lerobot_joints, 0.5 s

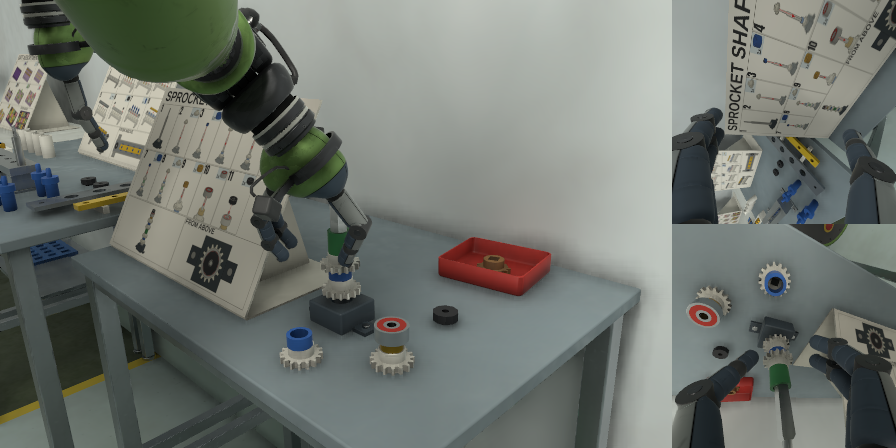R joints -33 -31 112 -40 -82 -51, 311 -163 117, 34 15 -93, -16 98 10, 55, tips 0 -37 145, 12 36 147, -12 35 147. L joints 0 -24 132 0 -104 0, 402 220 263, 69 0 -72, -72 0 -69, 126, tips 0 75 145, 12 -74 147, -12 -74 147. Torso joints 821. Base. Camera -205 -493 350, 82 48 -32, 49 -87 -4
{"right_j1.pos": -33.4, "right_j2.pos": -30.8, "right_j3.pos": 111.9, "right_j4.pos": -39.7, "right_j5.pos": -82.1, "right_j6.pos": -51.2, "right_grip.pos": 44, "right_thumb_x.pos": 0.0, "right_thumb_y.pos": -36.9, "right_thumb_z.pos": 145.2, "right_index_x.pos": 11.5, "right_index_y.pos": 36.0, "right_index_z.pos": 146.9, "right_middle_x.pos": -11.5, "right_middle_y.pos": 35.3, "right_middle_z.pos": 146.8, "left_j1.pos": 0.1, "left_j2.pos": -24.3, "left_j3.pos": 131.8, "left_j4.pos": 0.1, "left_j5.pos": -103.6, "left_j6.pos": -0.2, "left_grip.pos": 100, "left_thumb_x.pos": 0.0, "left_thumb_y.pos": 75.2, "left_thumb_z.pos": 145.4, "left_index_x.pos": 11.5, "left_index_y.pos": -73.9, "left_index_z.pos": 146.6, "left_middle_x.pos": -11.5, "left_middle_y.pos": -74.2, "left_middle_z.pos": 146.5, "t1.pos": 821.4, "forward.pos": 0.0, "left.pos": 0.0, "turn_left.pos": 0.0}

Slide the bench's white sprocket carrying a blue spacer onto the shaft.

{"right_j1.pos": -32.8, "right_j2.pos": -29.6, "right_j3.pos": 107.4, "right_j4.pos": -39.3, "right_j5.pos": -77.1, "right_j6.pos": -70.7, "right_grip.pos": 44, "right_thumb_x.pos": 0.0, "right_thumb_y.pos": -37.5, "right_thumb_z.pos": 145.2, "right_index_x.pos": 11.5, "right_index_y.pos": 35.6, "right_index_z.pos": 146.8, "right_middle_x.pos": -11.5, "right_middle_y.pos": 35.8, "right_middle_z.pos": 146.2, "left_j1.pos": 0.1, "left_j2.pos": -24.3, "left_j3.pos": 131.8, "left_j4.pos": 0.1, "left_j5.pos": -103.6, "left_j6.pos": -0.2, "left_grip.pos": 100, "left_thumb_x.pos": 0.0, "left_thumb_y.pos": 75.2, "left_thumb_z.pos": 145.4, "left_index_x.pos": 11.5, "left_index_y.pos": -73.9, "left_index_z.pos": 146.7, "left_middle_x.pos": -11.5, "left_middle_y.pos": -74.2, "left_middle_z.pos": 146.5, "t1.pos": 821.4, "forward.pos": 0.1, "left.pos": 0.0, "turn_left.pos": 0.0}
